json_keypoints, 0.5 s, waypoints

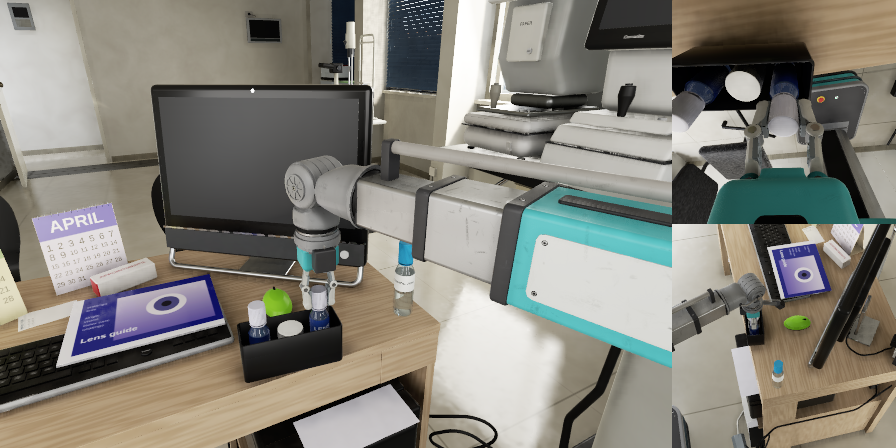R 637 211 112, 0 1 -100, -11 -99 -1, 24. Camera 134 418 465, 84 -40 -38, -43 -90 -1
{"arm": {"points": [637.3, 210.5, 231.5, 640.0, 233.0, 111.6, 635.0, 189.2, 111.4]}}

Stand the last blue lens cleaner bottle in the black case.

{"arm": {"points": [637.2, 210.2, 223.9, 639.5, 227.5, 104.0, 635.7, 194.5, 103.8]}}
